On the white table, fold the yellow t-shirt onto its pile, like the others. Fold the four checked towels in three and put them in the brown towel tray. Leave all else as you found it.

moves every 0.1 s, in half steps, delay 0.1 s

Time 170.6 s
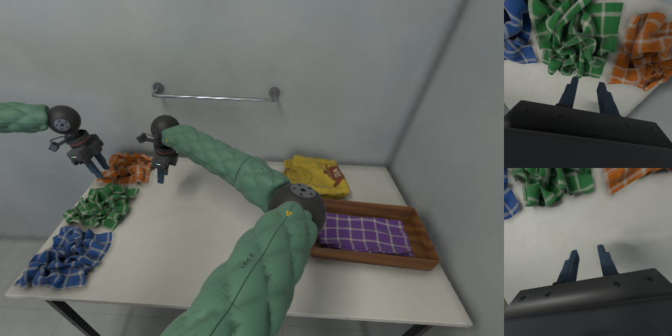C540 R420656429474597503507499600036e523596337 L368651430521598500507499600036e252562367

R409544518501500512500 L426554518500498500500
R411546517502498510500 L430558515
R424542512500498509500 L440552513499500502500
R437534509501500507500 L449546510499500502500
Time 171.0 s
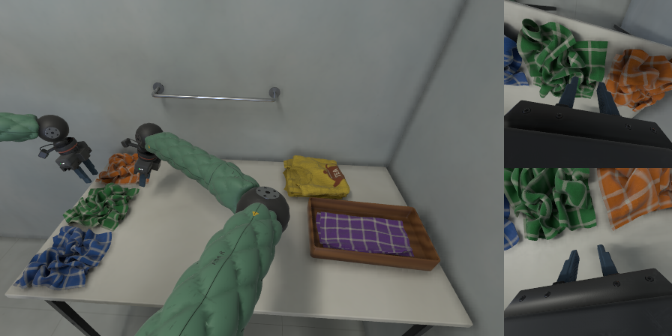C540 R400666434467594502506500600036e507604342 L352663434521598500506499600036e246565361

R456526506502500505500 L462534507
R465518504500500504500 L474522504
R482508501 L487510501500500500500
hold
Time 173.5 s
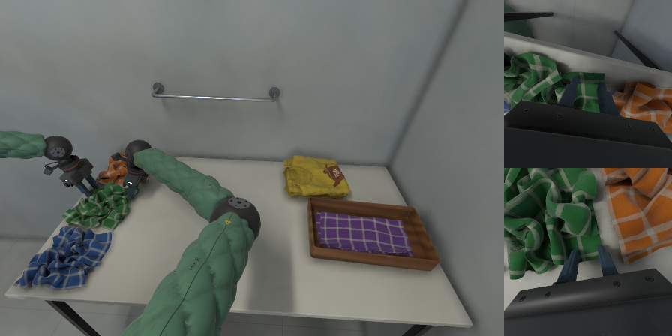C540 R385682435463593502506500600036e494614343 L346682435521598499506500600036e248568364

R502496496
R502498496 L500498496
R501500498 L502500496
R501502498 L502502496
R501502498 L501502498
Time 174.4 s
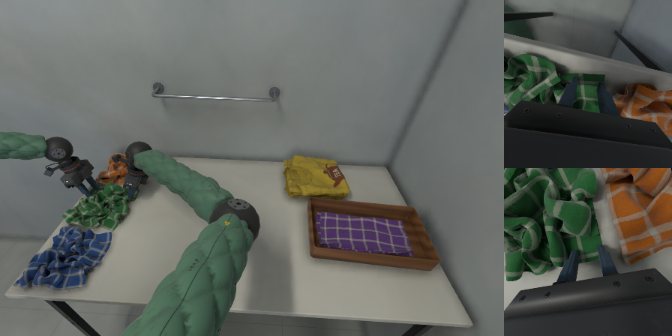C540 R385683435463593502506500600036e493615343 L346683435521598499506500600036e249568364

hold
hold
R500502496500500500495 L500504496500500500495
L500502496
R501502494500500500490 L501502494500500500490
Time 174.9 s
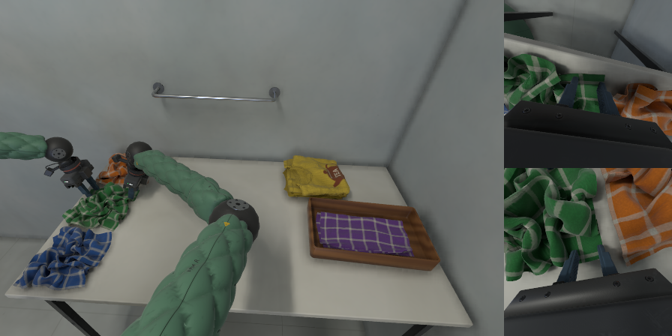C540 R385683435463593502506500600036e493615343 L346683435521598499506500600036e249568364

R501502494 L501502494
R501502494500500500495 L501500492500500500494
R501502492 L500502491
R501502492500500500495 L500502491500500500495
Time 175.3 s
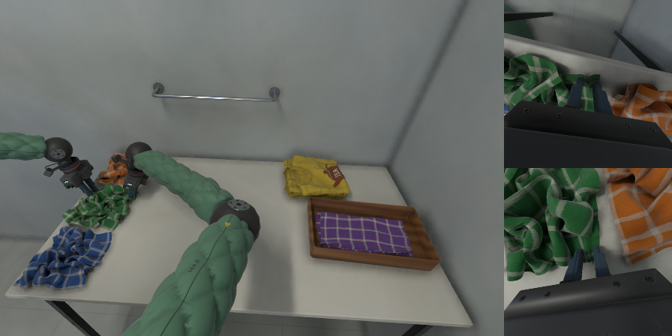C540 R385683434463593502506500600021e494615343 L346683435521598499506500600020e249569364

R500502491 L500500491
R501502494500500500495 L501500492500498500495
R501502494
R501502494500500500495 L501502494500500500495
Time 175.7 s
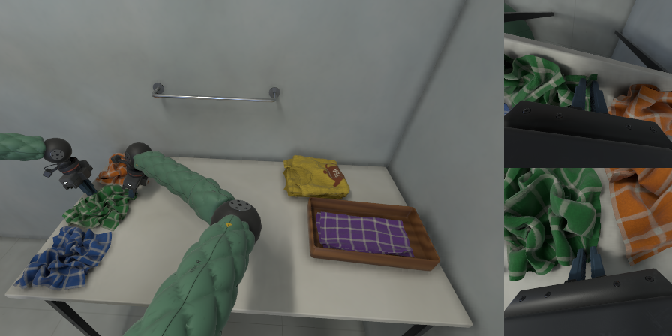C540 R385683433463593502506500600011e494615343 L346683434521598499505500600010e248569363

R501502492501500498495 L500502491500502500495
R501502492
R501500494500500500500 L500500496
R502502496
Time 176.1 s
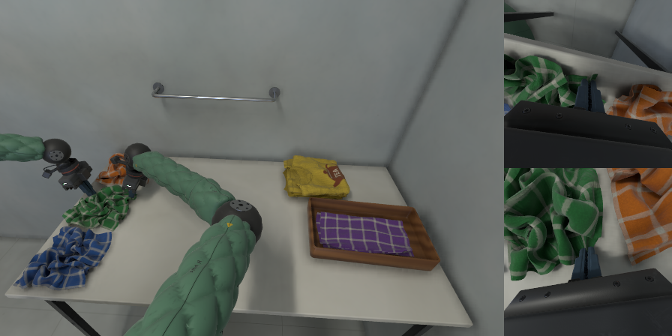C540 R385683433463593502506500600003e495615343 L346683433521598499506499600003e248569363

L502502496
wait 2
R502490496 L500490496
R502476495501500498500 L498476495
R504460491 L497458497
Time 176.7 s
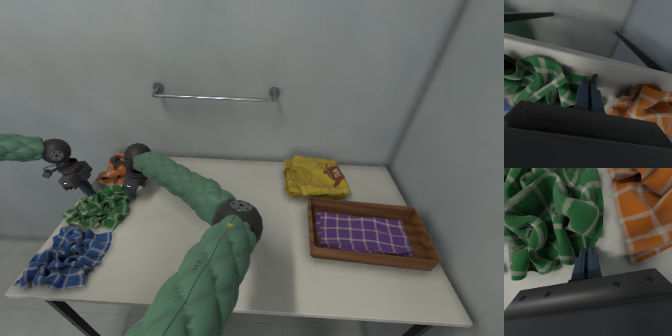C540 R385683432463593502506500600003e495615343 L346683433521598499506500600003e248569362

R505448489503500499500 L496444494502500501500
R508436488503500497500 L494434493
R508426488 L494426493502500501500
R510418487503500497500 L492418492504500500500
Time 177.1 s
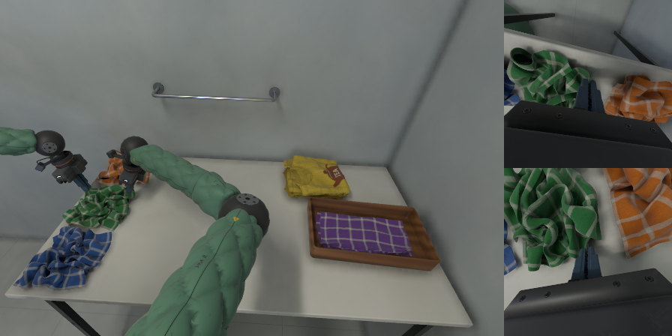C540 R386673431464593504506498600003e499609343 L345673432521598500506499600003e244568357

R513408486503500497500 L490408493
R515404485505500498500 L487406490504500500500
R517404486507500499500 L488402488507500499500
R520406485507500499500 L486404487509500500500
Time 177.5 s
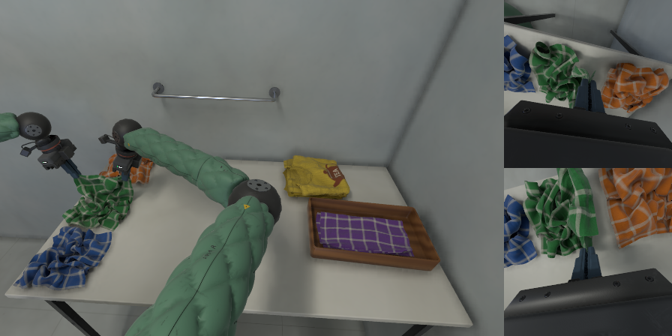C540 R388654428466594507506495600003e506599345 L343654431521598503506496600003e238568349

R520404485506500501500 L484404486506500501500
R521404487506500501500 L486406487506500501500e489508475
R525406489507500499500 L490406489507500499500e493508482
R524408491507500499500 L494408493507500499500e496506489
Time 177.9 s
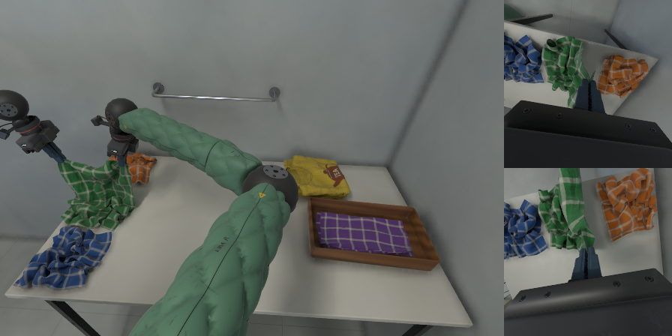C540 R393634426466593512506489599003e513589344 L339634429521597508505490599003e233569340

R524404495506500501500 L500406496506500501500
R523404497506500501500 L505404498506500501500
R521406496506500501500 L510406498506500501500
R521404496506500501500 L512404497507500499500
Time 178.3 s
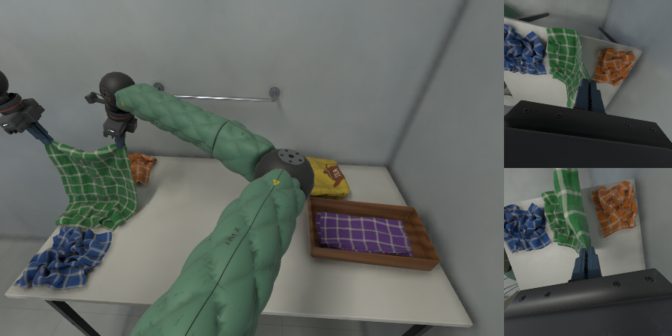C540 R398615425467593517506484599003e519578343 L339615428521597513505485599003e232570337

R521404498507500499500 L516404498507500499500
R524404500507500499500 L520404500506500501500
R529408500506500501500 L526408501506500501500
R541412501506500501500 L534414502507500499500
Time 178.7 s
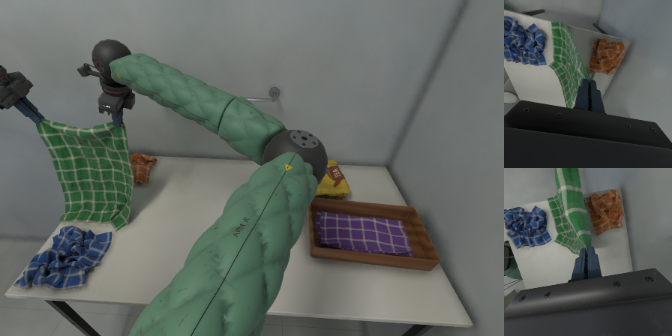C540 R402595425467592521506480598003e522567342 L342595429522596518505480598003e234568340

R556422503507500499500 L545420502507500499500
R568434509507500499500 L559434509506500501500
R578450513504500500500 L572448515506500501500
R586458519504500500500 L583458520504500500500
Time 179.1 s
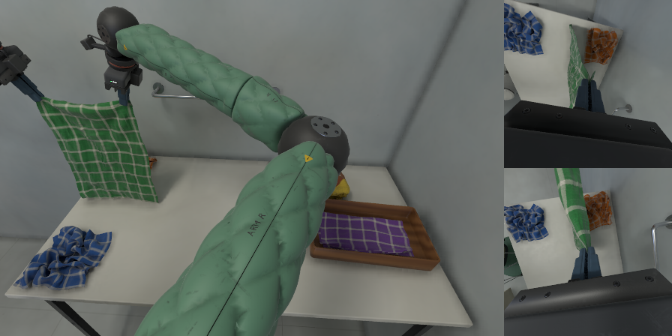C540 R413579426468591526506475597003e529559338 L351579430522595523505476597003e239563350

R587466521504500500500 L587466521504500500500e553458572
R588470524504500500500 L589470522504500500500
R589474522 L587472521504500500500
R587478521504500500500 L589480522503500499500
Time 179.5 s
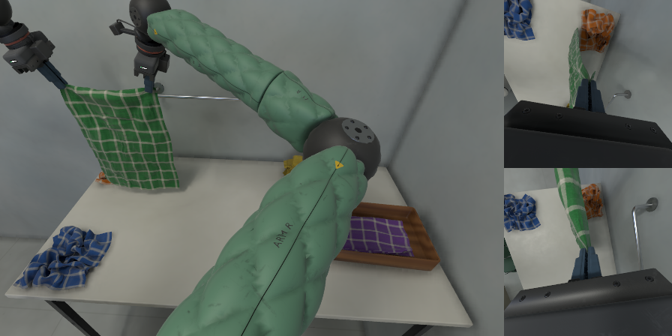C540 R432572432468590528506472596003e538557332 L369572435522594526505472596003e250554364

R589484522 L589484522504500500500
R591490523504500500500 L591490521504500500500
R591494523 L591494523e568464559
R592496524503500499500 L591494523503500499500
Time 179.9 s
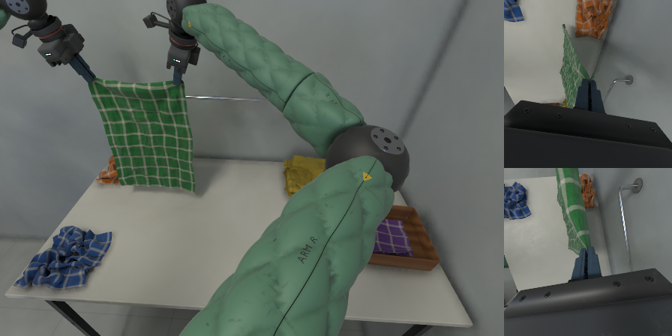C540 R451569437468590531506470595003e546557327 L388569440521594528505470595003e263546378

R589498522 L589494522503500499500
R592496524 L592498524503500499500
R591498523503500499500 L591498523503500499500
R591498523 L590498525
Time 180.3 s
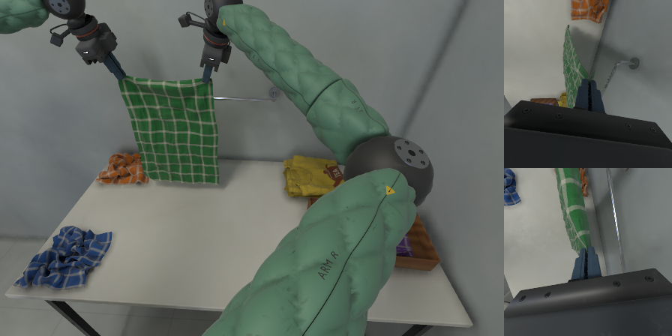C540 R471569442468589531506469595003e552558322 L408569446522593529505469595003e278540389

R591498523 L591498523503500499500e588478548
R588500524502500501500 L591498523
R590500525 L589498522503500499500
R582502521503502499500 L581502521503500499500
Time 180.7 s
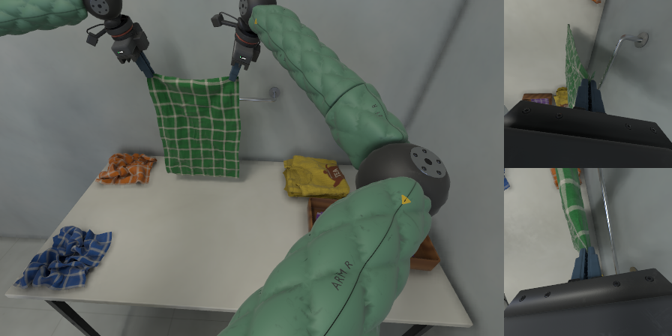C540 R490569448468589532505468594003e555559319 L428569451522593530505468595003e295535398

R571500518 L572502519
R557502514503500499500 L559502515
R549500513 L550500511503500499500e562498523
R540500509 L540500509e555494518
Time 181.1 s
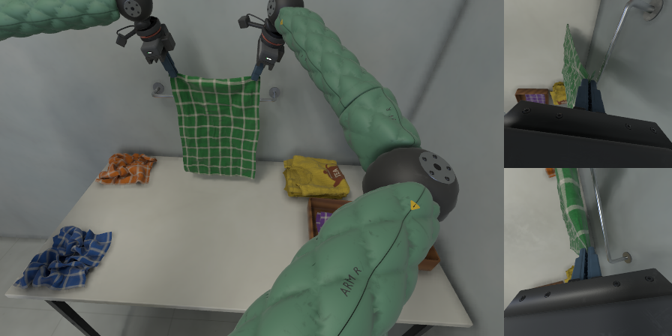C540 R506571453468589533506467594003e557559317 L444571456522593531505468594003e310533403

R531498505 L532498506e545502516
R517498501 L517496501e532506512
R505496498
L499496497
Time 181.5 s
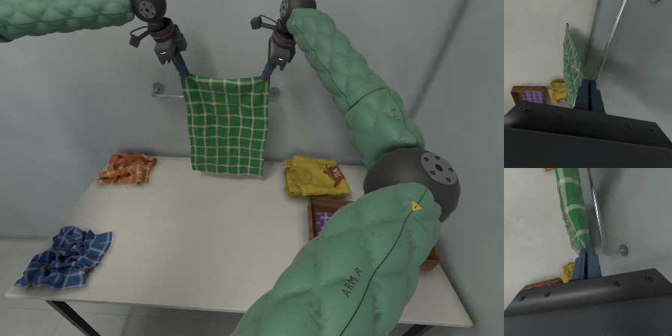C540 R513571454468589534506466594003e557559317 L450571458523592531505467594003e316532405

hold
hold
hold
hold
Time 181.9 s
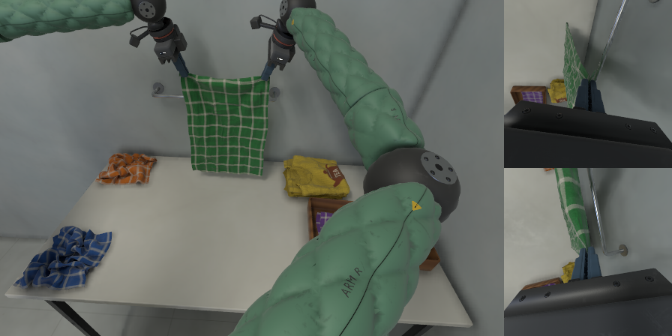C540 R513571454468589534506466594003e557559317 L450571458523592531505467594003e316532405

hold
hold
hold
hold
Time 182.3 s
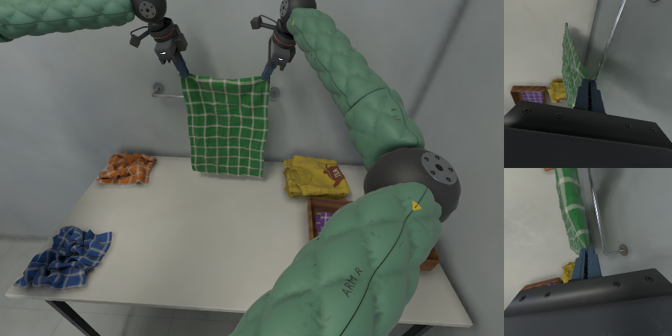C540 R513571454468589534506466594003e557559317 L450571458523592531505467594003e316532405

hold
hold
hold
hold
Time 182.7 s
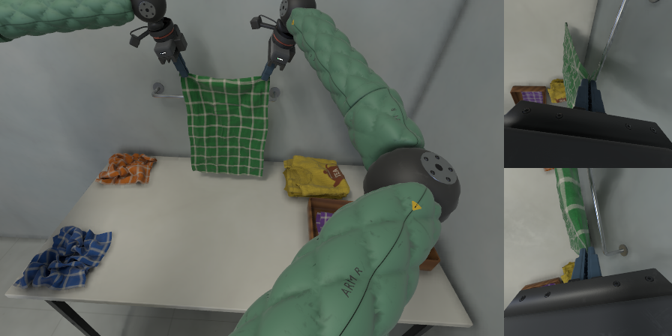C540 R513571454468589534506466594003e557559317 L450571458523592531505467594003e316532405

hold
hold
hold
hold
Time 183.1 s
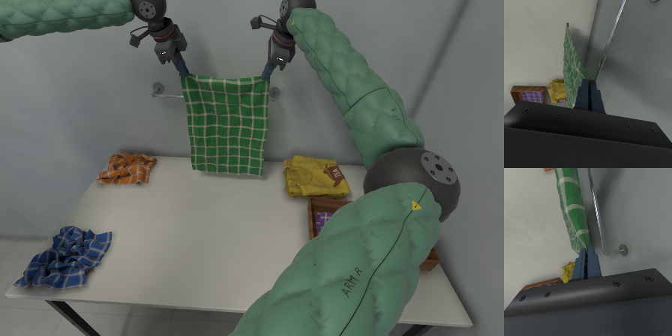C540 R513571454468589534506466594003e557559317 L450571458523592531505467594003e316532405

R500508496 L500510496502500501500
R500524496 L500524496
R501540494502500501500 L501538494502502501500
R500548489 L502546490
R501554472 L501554472
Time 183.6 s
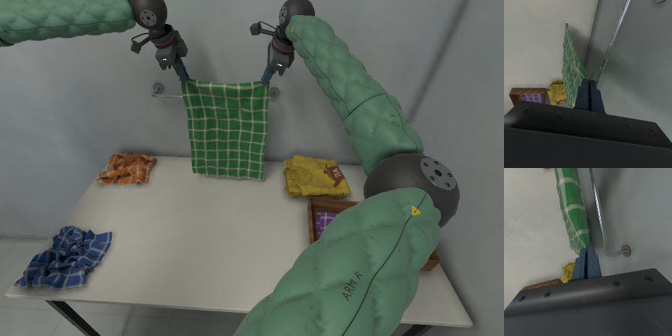C540 R512576454468588534506466594003e558562316 L450576458522592532505466594003e315534406

R501556454499498502500 L500556456e502522505
R498556440 L498556440
R498558431 L498558431
R498558431 L498558431
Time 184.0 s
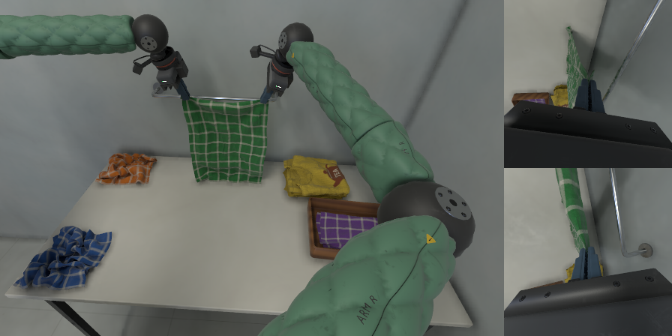C540 R512589446467588534505466594003e564571309 L450589450523592532506466594003e313538406

R498562431500500500500 L498560431
R497560433 L498560431e504524506
R497562429 L497562429e510524507
R499556429 L499558429e512522508
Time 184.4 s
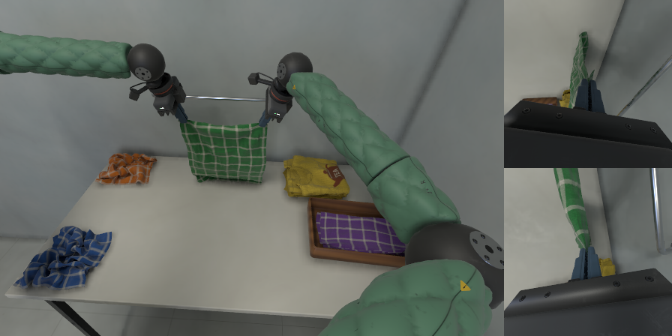C540 R511603432468588534505466594003e573579297 L449602436523592533506465594003e310543406

R499558429 L498556431
R499558429 L497558429
R497560429 L497560429
R498558431 L498558431
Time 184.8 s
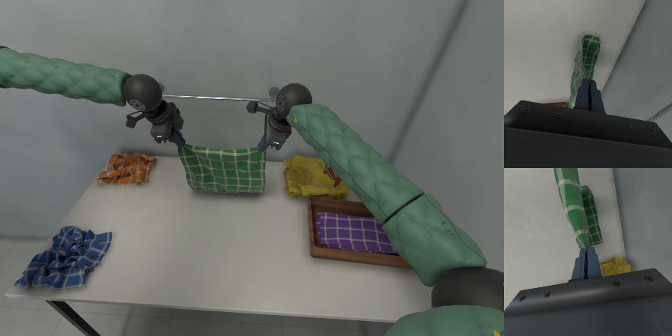C540 R510616417468588534505466594003e579587284 L448616421523592533506465594003e310548406

R498558431 L498558431e524528511
R498560431 L498558431e524524511
R497560433 L498560431
R497562433 L498562431
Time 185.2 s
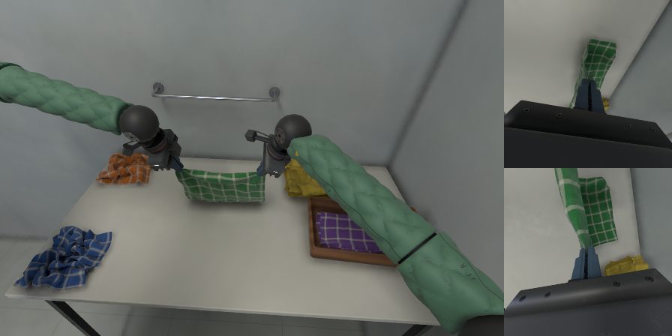C540 R510629403468588534505465594003e584593271 L447629407523592533505465594003e312553408

R497560433 L497560433
R498564431 L496564435
R496564435 L496564435e535542511
R496564435 L497564433
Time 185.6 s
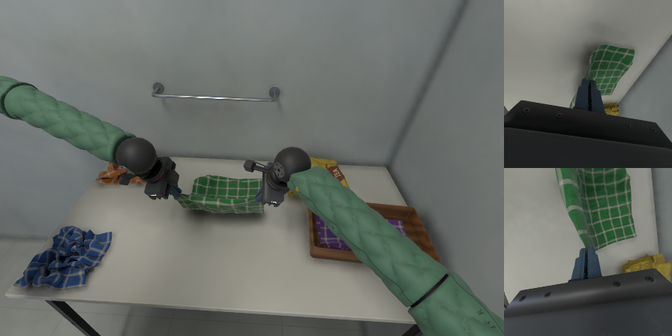C540 R509643389468588534505465594003e587599259 L446643393523592532506466594003e317561410

R496562435 L496562435
R497564433 L494566434
R496562435 L495564432e538548508
R494562434 L495562432e543548506
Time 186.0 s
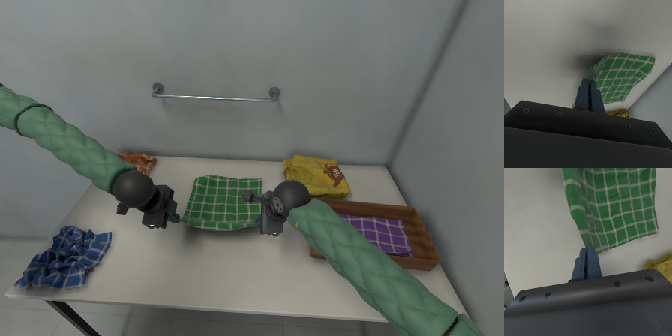C540 R508657375467588534505466594003e588604247 L446657379523592532506466594003e324571411

R495562432 L497560433e541552505
R496556435 L495556437e541554501
R496550439 L495552438
R496542446 L496544446
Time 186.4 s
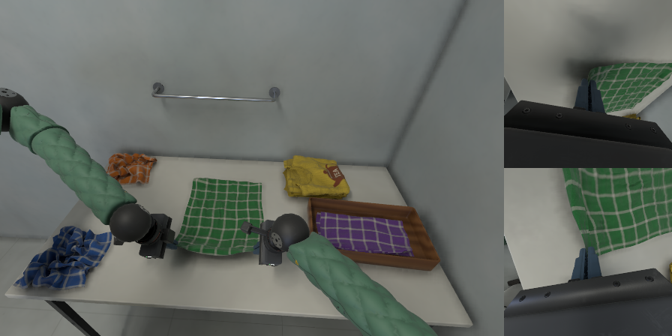C540 R507670361467588534505466594003e589607235 L445670365522592532506466594003e332581412

R494534454 L496534455
R497526463 L496526465
R496518474 L497518472
R497506488 L498508486
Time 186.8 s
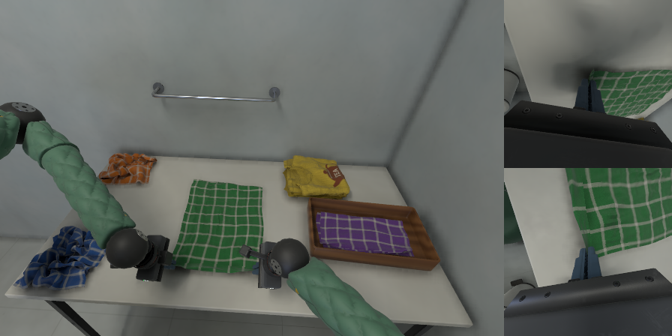C540 R507679351467588534505466594003e589609226 L444679355522592532506466594003e338591411

R498500495
hold
hold
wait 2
R496498500 L496498500
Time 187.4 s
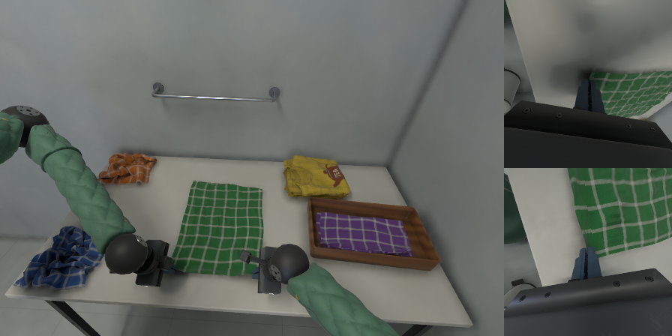C540 R507680349467588534505466594003e589609225 L444680353522592532506466594003e339592411

hold
R496498500 L496500500
hold
hold
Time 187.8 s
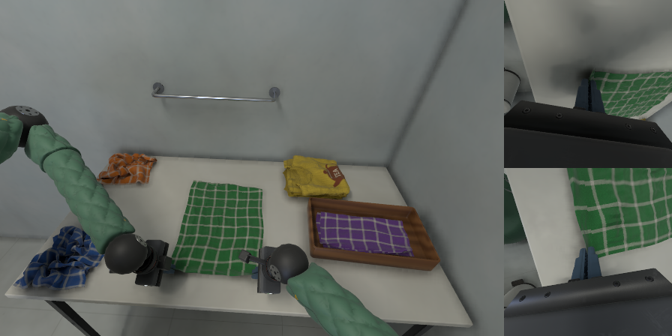C540 R506680350467588534505466594003e589609225 L444680353522592532506466594003e339592411

hold
R498494495496500500519 L498494495498500499519
R497492492494502499500 L497490492494500499500
hold
R497494497498500499519 L497494497497500501522
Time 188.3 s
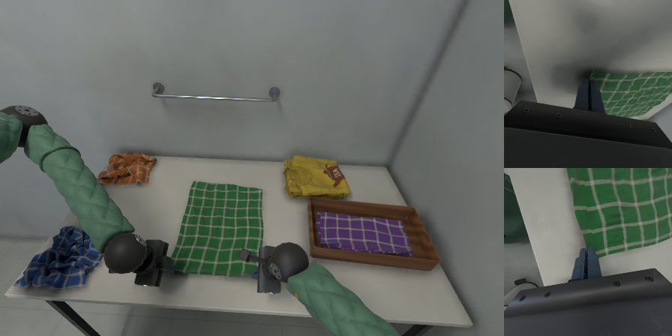C540 R506679349467589532506468595006e589609225 L444679353523593530506468594003e338592411

R500490496497500497500 L498492495497500501500
R501482494495502491504 L496484494496500500504e497486503
R501476494493502486500 L494478493494500499500e492480503
R501472494491502481506 L494472493492500499506
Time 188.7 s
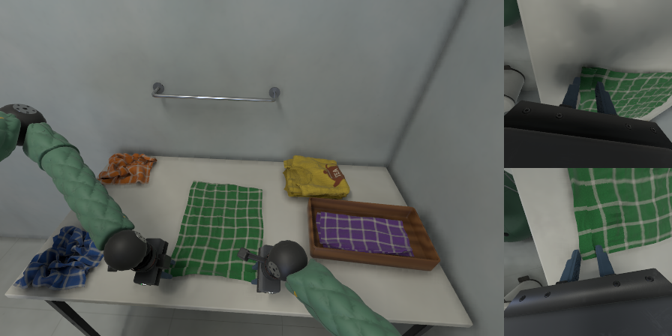C540 R507678348470591530506470595029e589608226 L444678352522593528506470595029e338591411

R498470495488504477500 L494470495489500500500
R500472500487504475500 L494472499488500501500
R502478514486504472500e492492577 L495478515487500501500
R501482531486504472503 L497484531487500501503
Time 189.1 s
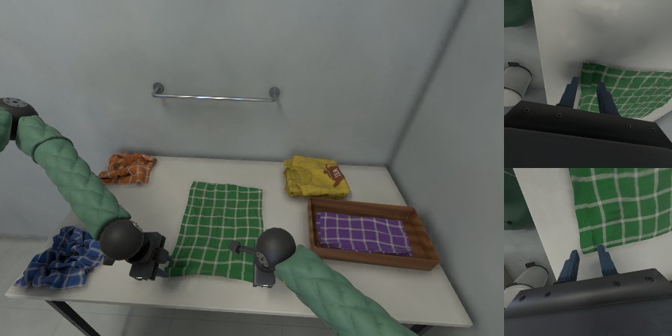C540 R507672347485596523504477597035e589606234 L443672351522595521506477597035e334586412

R501486547488504473500 L499488548489500500500
R502490555487504475500 L500490555489500500500
R501490557487504475500 L499492556489500500500e465472495
R502492555489504475503 L499494556489500500503
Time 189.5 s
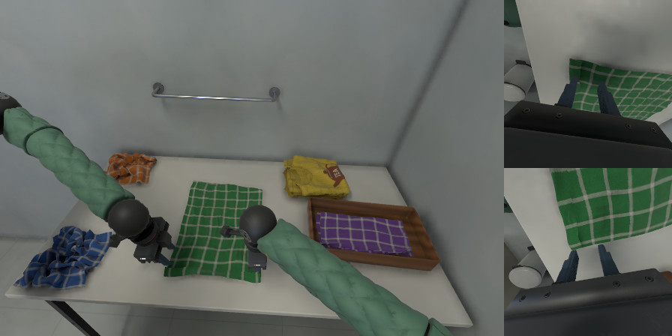C540 R508670356505599514503486599038e586605253 L443670360521597513506486599038e325581411

R501498553489504475500 L502498555489500500500
R501504551489504475500 L501504551489500500500
R500512544490504478500 L501512542491500500500
R501516533493502482500 L501516533493500501500
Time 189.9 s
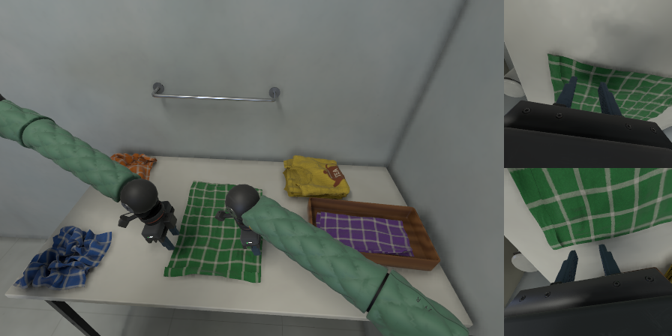C540 R509670368523597504504495600041e580605273 L443670372521598504506494600041e319577410

R501516522493502486500 L501516522493500501500
R501512513496502489500 L501512513496500500500
L500506504
hold
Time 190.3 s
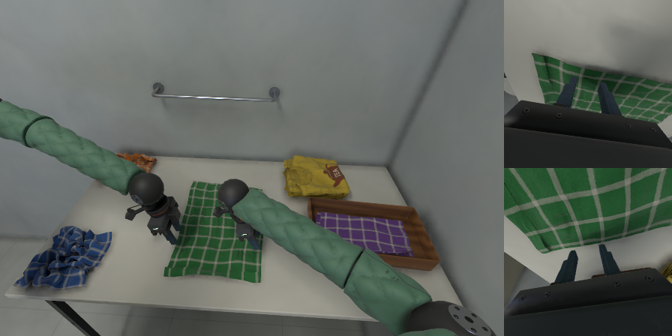C540 R509674374533594498506500600041e575606283 L444674378521598499506500600041e317578409

R501498498500500500500
R501498498
hold
hold
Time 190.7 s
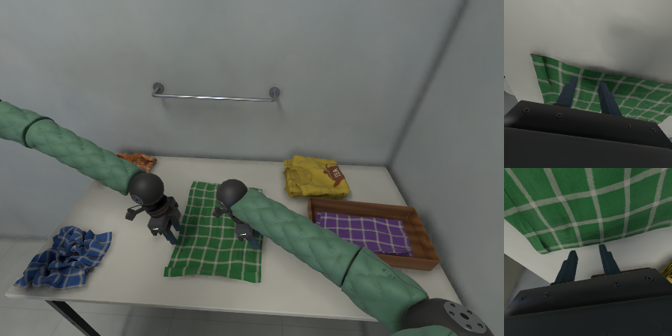C540 R509674375534594498506500600041e574606283 L443674378521598499506499600041e317578409

R502498496 L503498497
R503498497
hold
hold
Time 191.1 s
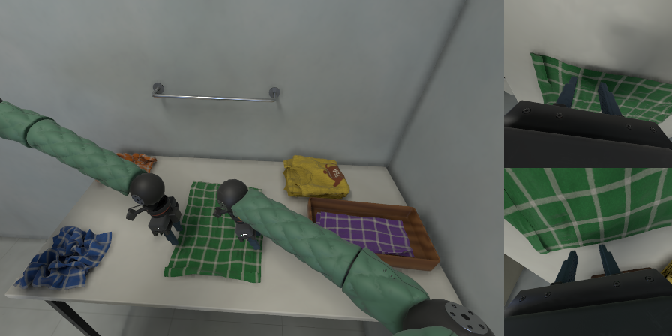C540 R509674375534594498506500600041e575606283 L444674378521598499506499600041e318579409

hold
R502506496 L502504496
R502514496 L503514497
R504522495 L503524497e516514503
R504526495 L503528497e518512504
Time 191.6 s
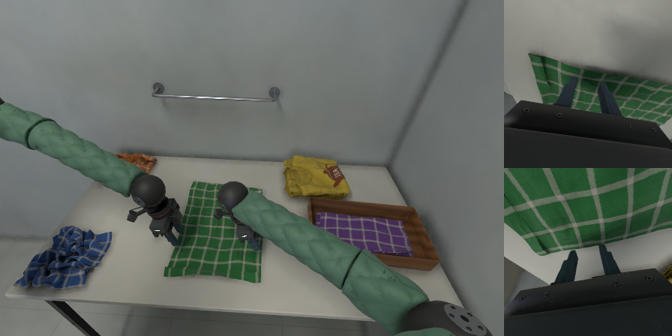C540 R510677374534594498506500600041e574606283 L444677378521598499506499600041e318580409

R504524495500498500500 L504524495
R503518497 L504518495498500499500
R501508498500500500500
L501500498
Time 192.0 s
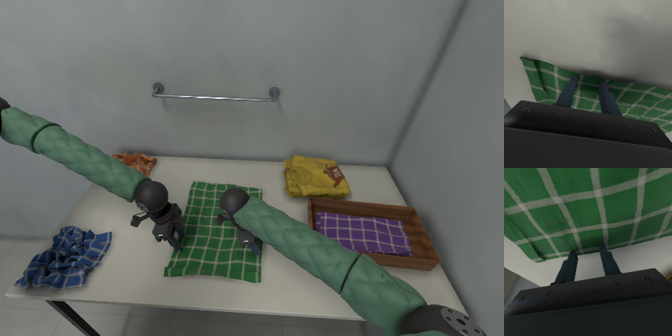C540 R510682374534594498505500600041e574608282 L445682378521598498506500600041e320582409

hold
hold
R501498498
R501500498 L499502497
R502502496 L499504497
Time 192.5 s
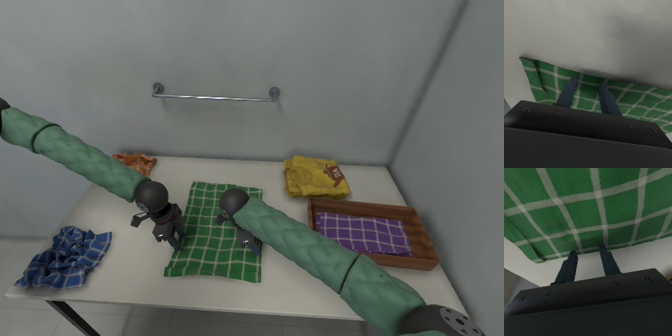C540 R510682374534594498506500600041e574608282 L445682378521598498506500600041e320582409

R501502498 L501504498
R501502498 L501502498
R499502497 L499502497
R499502497 L499502497
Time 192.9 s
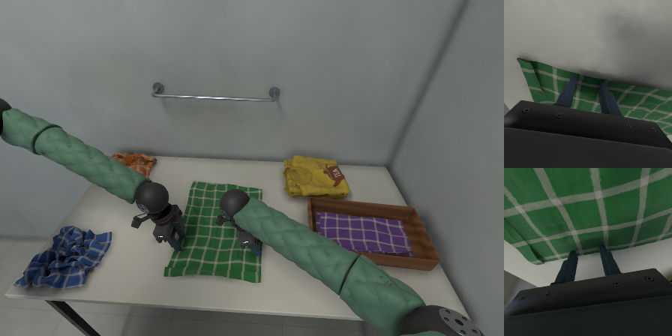C540 R510683374534594498506500600041e574609282 L445683378521598498506500600041e320583409

R499504497 L501504498
hold
L499504497
hold
